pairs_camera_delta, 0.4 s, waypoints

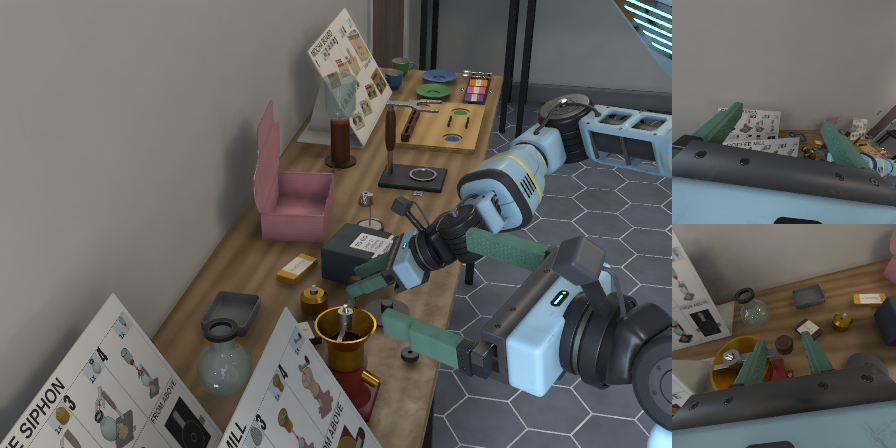R 39 95 1440, -80 38 46, 25 -50 83, 48. L 86 47 702, -76 -25 60, 63 -52 57, 110. Base. Camera 1792, -2 -87 -50

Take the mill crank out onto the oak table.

R: position x=+0 y=+0 z=+0 rotation rx=-0.3 ry=+0.1 rz=-0.2 grip=-48 | L: position x=-1 y=+0 z=+0 rotation rx=+0.0 ry=-0.1 rz=-0.2 | base forward=+0 left=+0 turn_left=+0.0
